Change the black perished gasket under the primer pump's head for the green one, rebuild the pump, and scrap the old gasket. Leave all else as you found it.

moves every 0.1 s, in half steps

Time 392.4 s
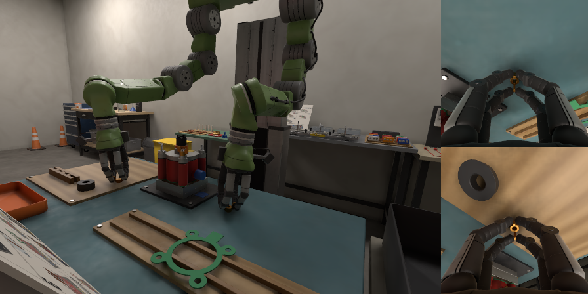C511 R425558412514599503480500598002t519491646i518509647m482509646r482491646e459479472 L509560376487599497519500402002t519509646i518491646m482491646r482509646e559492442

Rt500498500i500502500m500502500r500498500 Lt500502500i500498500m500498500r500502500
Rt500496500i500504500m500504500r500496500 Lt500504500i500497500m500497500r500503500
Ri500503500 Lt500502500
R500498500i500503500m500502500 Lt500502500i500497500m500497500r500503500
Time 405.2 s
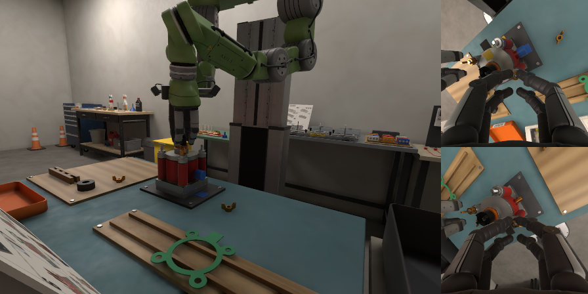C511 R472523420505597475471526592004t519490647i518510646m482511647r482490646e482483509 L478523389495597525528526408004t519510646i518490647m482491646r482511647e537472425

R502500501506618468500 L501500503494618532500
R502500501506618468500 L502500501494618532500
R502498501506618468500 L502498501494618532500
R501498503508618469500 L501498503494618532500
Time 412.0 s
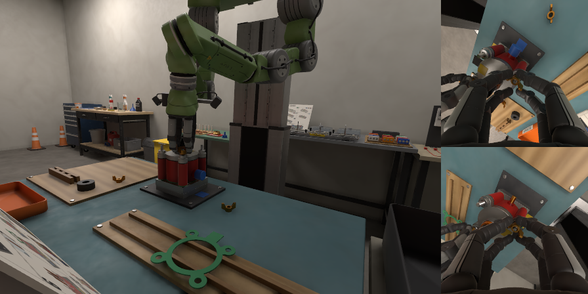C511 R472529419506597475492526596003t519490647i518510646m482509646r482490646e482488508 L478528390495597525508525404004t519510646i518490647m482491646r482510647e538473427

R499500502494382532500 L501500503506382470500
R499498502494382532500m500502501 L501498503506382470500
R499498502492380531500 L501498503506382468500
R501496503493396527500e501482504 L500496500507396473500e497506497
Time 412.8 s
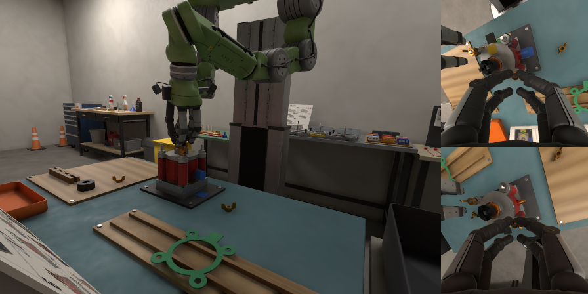C511 R472523420505597474451525584004t519490647i518510646m482512647r482490646e482485509 L478523389495597526548525416004t519510646i518490647m482491646r482511647e537472426

R502498501506618468500 L501498503494618530500
R502500501506618468500 L502498501494618532500
R502500501508618469500 L502500501494618532500
R502498501508618469500 L502500501494618532500e502476501
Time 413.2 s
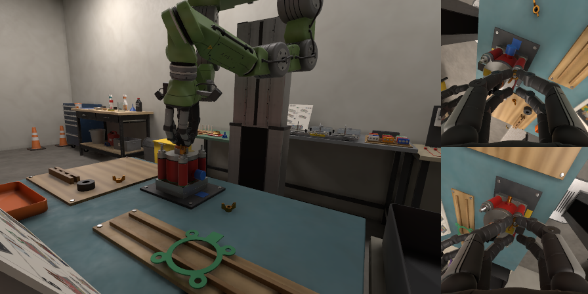C511 R472523420505597475537522590004t519490647i518510646m482511647r482490646e482488508 L478523389495597526463522410004t519510646i518490647m482491646r482510646e537468426

R502498501506618470500 L501498503494618532500
R501500503506618470500 L501498503494618532500
R501500503506618468500 L501498503492618531500
R501500503506618468500 L501498503494618532500
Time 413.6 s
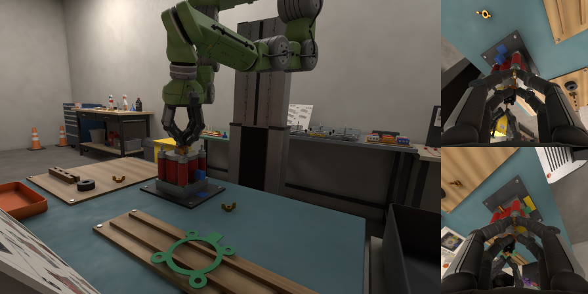C511 R472523420505596474595503530004t519490647i518510646m482510647r482490646e482490507 L478523389495597525404503471004t519510646i518490647m482491646r482510646e538464426

R500498500506618468500 L502498501494618532500
R500502500506618468500 L501502503494618532500
R503520497508618469500 L500520506494618532500
R504534493507610471500 L501536511494610530500
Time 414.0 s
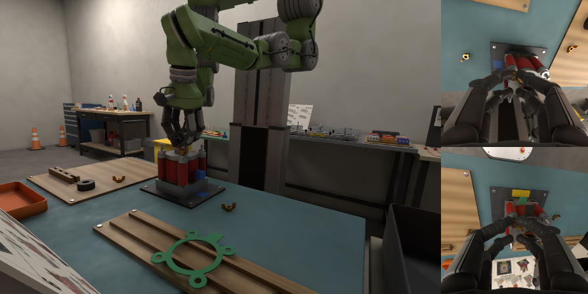C511 R472526419505597475583482448004t519490647i518510646m482510647r482490646e482493506 L478526389495597526417482553004t519510646i518490647m482491646r482510646e538461426

R504526493504570482500 L501528509496570518500
R501510498500526494500 L501510504498526508500
hold
R501498503
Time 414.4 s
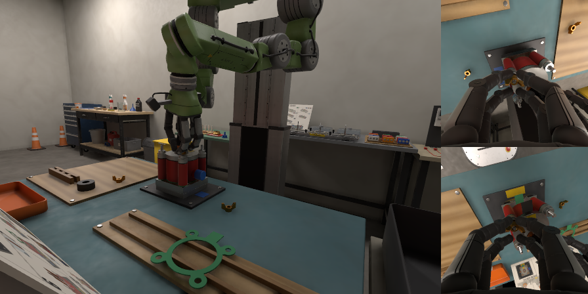C511 R472529419505597475570478432004t519490647i518510646m482510647r482490646e481495506 L478528390495597525431478569004t519510646i518490647m482491646r482510646e538462427

hold
hold
R502500501498452512500 L501498503502452488500
R502500501494404523500 L501498503504404474500
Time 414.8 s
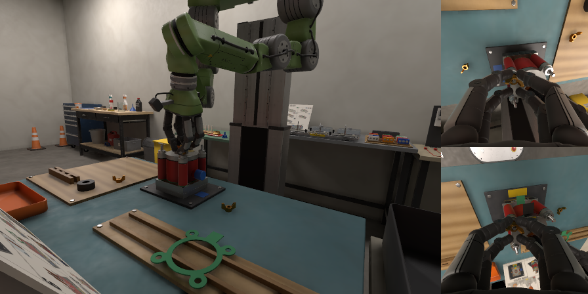C511 R472529419505597475584482450004t519490647i518510646m482510647r482490646e481495506 L478528390495597525416482551004t519510646i518490647m482491646r482510646e538463427

R501498503494384530500 L501500503506384468500
R501498503494384532500 L500498500506382470500
R501500503492382531500 L502498501506382470500
R501500503492382531500 L502500501506382468500r500501501
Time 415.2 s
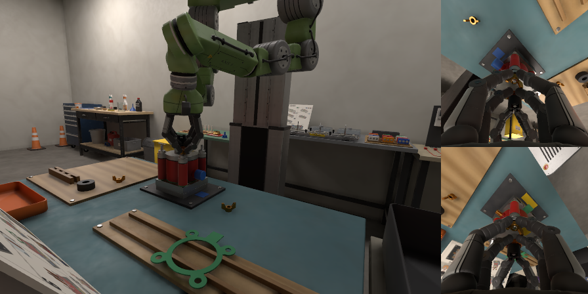C511 R472528419506596474595503532003t519490647i518510646m482510647r482490646e482493506 L478528390495597525405503469004t519510646i518490647m482491646r482509646e538467427

R501500503494382532500 L502500501506382468500
R501502503494380532500 L502502501506382468500
R499502502494382532500m500501500 L501502503506382468500
R499500502494382532500 L502502501506380468500r500503501
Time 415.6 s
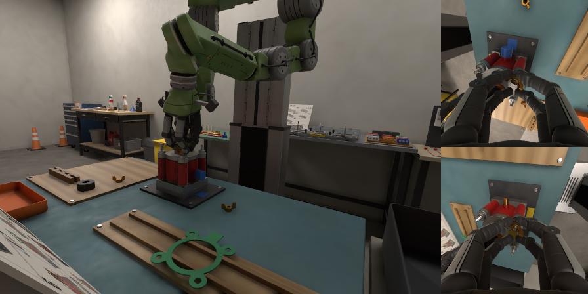C511 R472528419506597475536522591003t519490647i518510646m482509646r482490646e482491507 L478528390495597525464522409004t519510646i518490647m482491646r482509646e538471427

R499500502494382532500 L502500501506382468500r500503501
R499500502492380531500e502482507 L501500503506382468500
R499500502492382531500m500502501 L501500503506382468500
R499500502492382531500 L501498503506382468500r500502501
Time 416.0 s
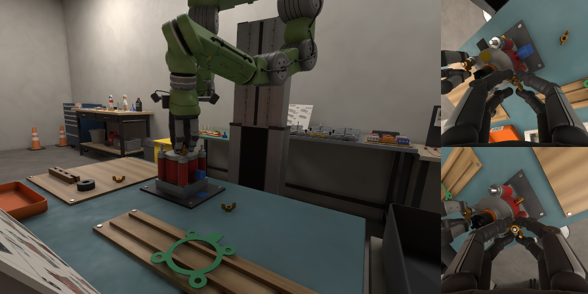C511 R472528419506597475450524583004t519490647i518510646m482509646r482490646e482488508 L478528390495597525550524417004t519510646i518490647m482491646r482510647e538475426

R501498503492382531500 L501498503506382470500
R501496503493398527500 L502496501504396474500
R500478506498478508500 L501480496502476494500
R499462510503564484500 L502464492499564516500
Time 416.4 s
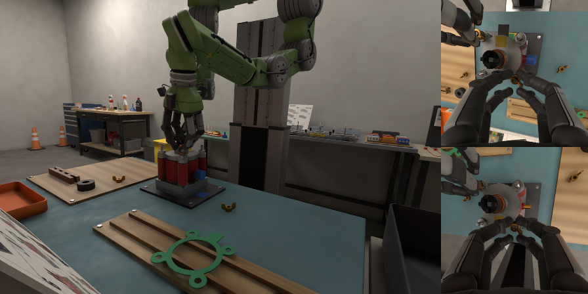C511 R472525419505597474419519555004t519490647i518510646m482510647r482490646e482486509 L478526389495597525581519444004t519510646i518490647m482491646r482511647e537477426

R501470509506608470500 L504470495495610528500r500500499e497458495
R501488504506616468500m500499500 L503486499494618532500r500499499
R501498503508618469500 L502496501494618532500
R502500501508618469500 L500498500494618532500r500499500
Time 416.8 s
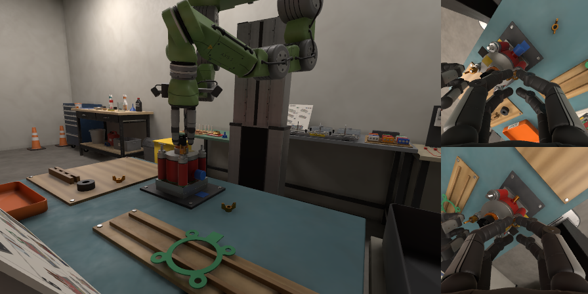C511 R472523420505597475493526596004t519490647i518510646m482510647r482490646e482488508 L478523389495597526507526404004t519510646i518490647m482491646r482511647e537470425

R502500501506618468500 L502500501494618532500
R500500500506618470500 L501500503494618532500
R501498503508618469500 L501500503494618532500
R503498503508618469500 L501498503492618531500
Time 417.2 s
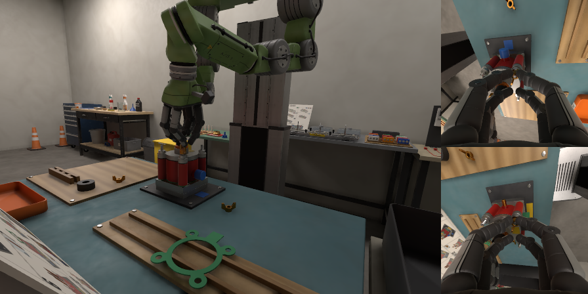C511 R472523420506597475573513567004t519490647i518510646m482510647r482490646e482490507 L478523389495596526426514434004t519510646i518490647m482491646r482510647e537466426

R502498501506618468500 L502498501492618531500
R500500500506618470500 L501498503494618532500e500476500
R501500503508618469500 L501498503494618532500
R502502501506618468500e498508493 L501502503494618532500e500492500
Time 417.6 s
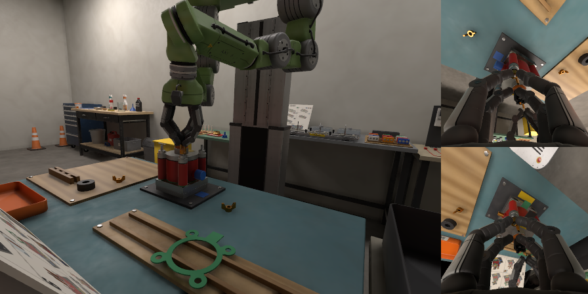C511 R472523420505597475599491488004t519490647i518510646m482510647r482490646e481493506 L478523389495597525401492513004t519510646i518490647m482491646r482510647e538462426

R502520494506618468500 L500520506494618532500
R502536492507610471500 L501536511494610530500
R502526494504570482500 L501528509496570518500
R503510499500528494500 L501510504498528508500
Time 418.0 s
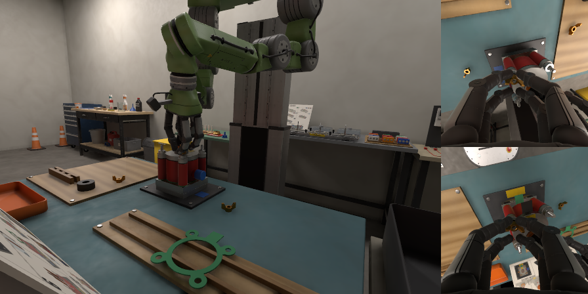C511 R472528418505597475570478432004t519490647i518510646m482510647r482490646e481496505 L478528390495597525431479569004t519510646i518490647m482491646r482510647e538463426

hold
hold
hold
hold
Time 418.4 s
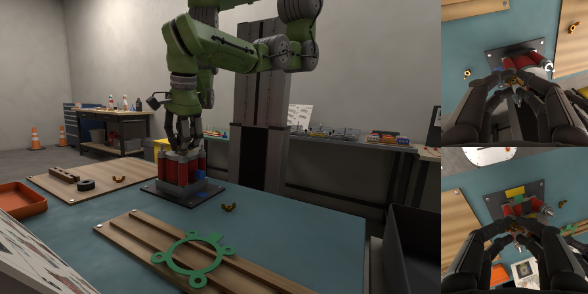C511 R472528419505597474570478432004t519490647i518510646m482510647r482490646e481496505 L478528390495597525431478569004t519510646i518490647m482491646r482510647e538463427

R501498503498452512500 L502500501502452486500
R501498503496404524500 L502498501506404475500
R501500503494384530500 L502498501506384470500
R502500501492382531500m500501500 L501498503506382470500
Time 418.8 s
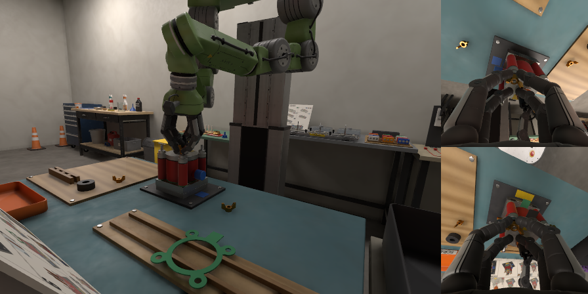C511 R472528419506597475599491489004t519490647i518510646m482509647r482490646e481495506 L478528390495597525401492512004t519510646i518490647m482491646r482510647e538465427

R501500503492382531500 L501498503506382468500
R501500503494382532500 L500500500506382468500
R501502503494382532500 L500500500506382468500
R501502503494382532500m500503501 L501500503506382468500
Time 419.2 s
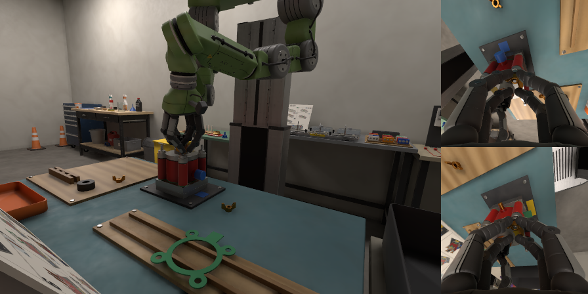C511 R472528419506597474572514568004t519490647i518510646m482508646r482490646e482493506 L478528390495597526427514433004t519510646i518490647m482491646r482508646e538469427

R501502503494382532500 L502502501506380468500r500503501
R501502503494382532500m500504501 L502500501506380468500
R501502503493380534500 L502500501506382468500r500503501
R499498502492380531500m500503501 L501500503506382468500r500503501e498510499
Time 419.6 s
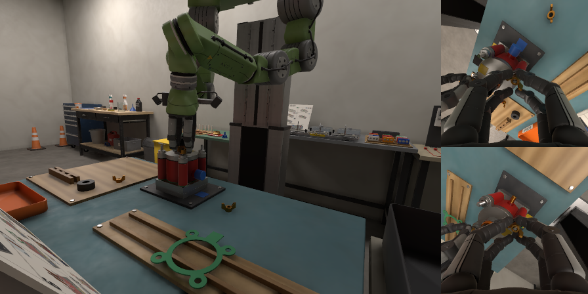C511 R472528419505597475491525596004t519490647i518510646m482510646r482490646e482491507 L478528390495597525508526404004t519510646i518490647m482491646r482509646e538474426

R499498502492382531500m500503501 L501500503506382468500
R499498502492382531500 L501498503506382468500
R501500503494382532500m500502501 L501498503506382468500r500502501
R501496503493398527500 L500496500505398472500
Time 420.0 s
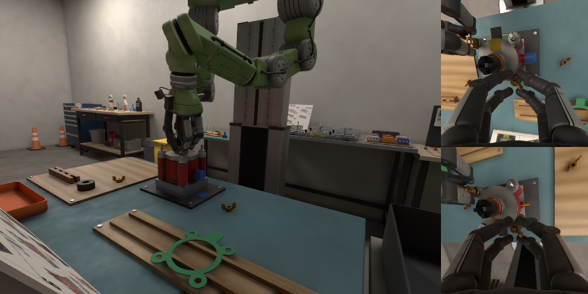C511 R472528419505597475418518554003t519490647i518510646m482511647r482490646e482488508 L478528390495597525582518445004t519510646i518490647m482491646r482511647e538476426

R500480506498476506500m500501501 L501478496502478494500
R499464510503564484500 L502462492498564518500
R499470508505610472500m500499500 L504470493494608530500r500499499
R503488505506618468500m500498499 L503488499494618532500
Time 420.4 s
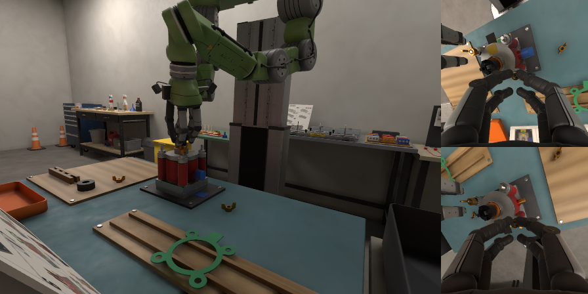C511 R472523420505596474451525584003t519490647i518510646m482512647r482490646e482488508 L478523389495597525549525416004t519510646i518490647m482491646r482511647e537473425

R501498503506616468500 L502498501494618532500
R500498500508618469500 L501500503494618532500r500499500
R500498500508618469500 L502500501492618531500e501474503
R502500501506618468500 L502498501492618531500
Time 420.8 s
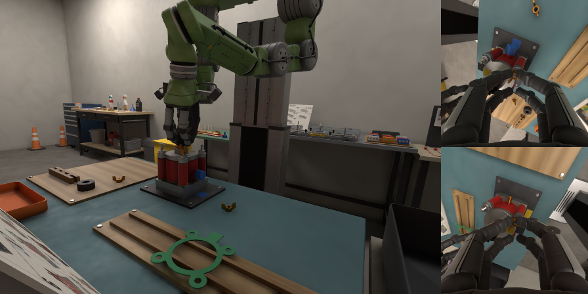C511 R472523420506597475537522590003t519490647i518510646m482510647r482490646e482490507 L478523388495597525462522410004t519510646i518490647m482491646r482510647e538468426

R501500503506618470500 L501498503494618532500
R501498503507618471500 L501498503494618532500
R504498501508618469500 L501498503494618532500
R502500501506618468500 L501498503494618532500
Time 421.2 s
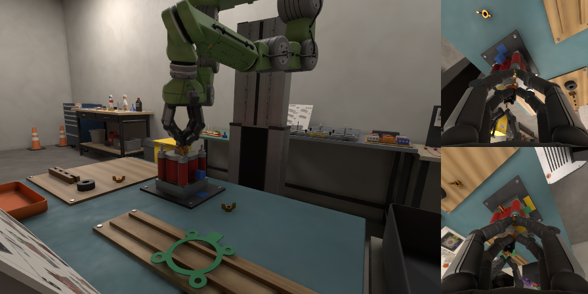C511 R472523420505597475595503530004t519490647i518510646m482510647r482490646e481493506 L478523389495596526404503471004t519510646i518490647m482491646r482510647e538464426

R502500501506618468500 L502500501494618532500
R502502501506618468500 L501504503492616531500
R501518496506618468500 L499520508494616532500
R502536492507610473500 L500534513495610528500
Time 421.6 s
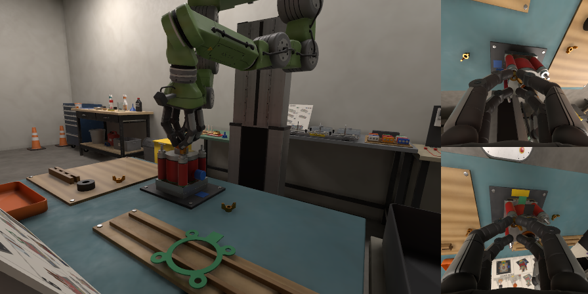C511 R472526419505597475583482448004t519490647i518510646m482510647r482490646e481496505 L478526390495596526417482552004t519510646i518490647m482491646r482510647e538462426

R504528495504570482500 L501526509496572518500
R503510499501526492500
L501500503499504502500
R501498503500500500500
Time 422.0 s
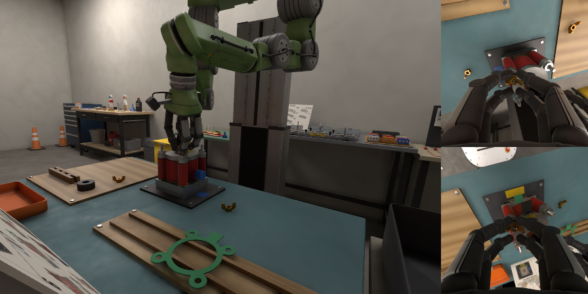C511 R472528419506597475569478432004t519490647i518510646m482510647r482490646e481497505 L478528390496597526431478569004t519510646i518490647m482491646r482510647e538462426

hold
hold
R502500501498452514500 L500498500502452488500
R502500501494404525500 L500498500504404476500
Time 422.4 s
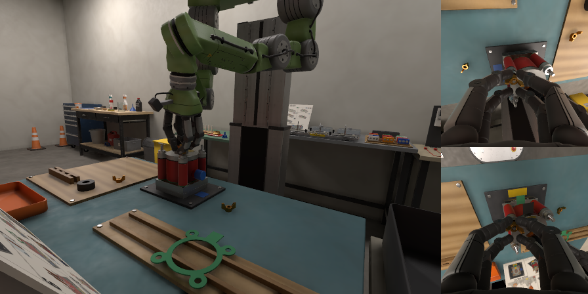C511 R472528419505597475584482449004t519490647i518510646m482510647r482490646e481497505 L478528390495597525416482551004t519510646i518490647m482491646r482510647e538463426

R501500503494382530500 L502498501506382470500
R501498503494382532500 L502498501506382468500
R501500503494382532500 L502500501506382468500
R501500503494382532500 L502500501506382468500
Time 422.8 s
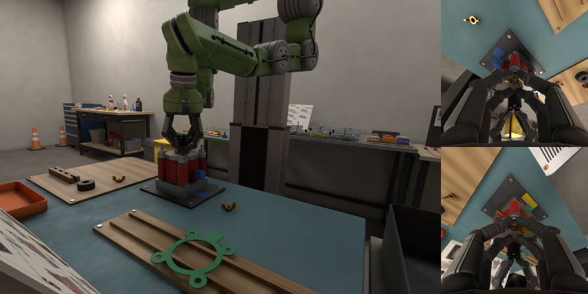C511 R472528419505597475595503532003t519490647i518510646m482509646r482490646e481495505 L478528390495597526405503469004t519510646i518490647m482491646r482509646e538467427

R501502503494382532500 L502500501506382468500r500502501
R501502503494382532500 L502502501506382468500
R499502502494382532500m500502501 L502502501506382468500r500503501
R499500502494382532500 L502502501506382468500
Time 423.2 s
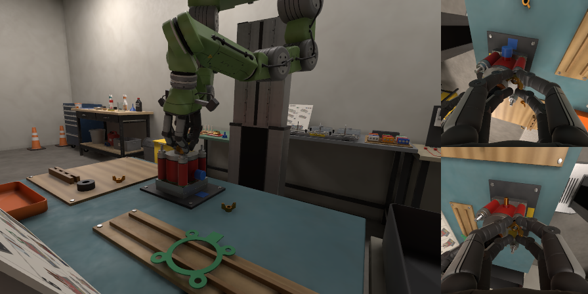C511 R472528419505597475535522591003t519490647i518510646m482509646r482490646e481493506 L478528390495597525464522409004t519510646i518490647m482491646r482509646e538471426

R499500504494382532500m500502501 L501502503506382468500r500503501
R499500502492382531500 L501500503506382468500r500503501
R499500502492382531500m500503501 L501498503506382468500
R499498502494382532500 L501498503506382468500r500502501
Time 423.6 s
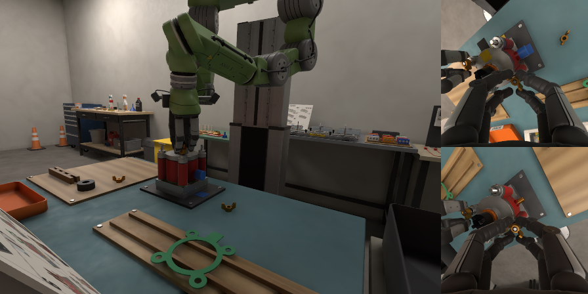C511 R472528419505597475449525583003t519490647i518510646m482509646r482490646e482491507 L478528390495597525550524417004t519510646i518490647m482491646r482510647e538475426

R501500503494382532500 L499500502506382468500
R501496503494398525500 L500496500507398473500
R500480506498478506500m500502501 L502478494502478494500
R499464510503564484500 L503464490496564518500
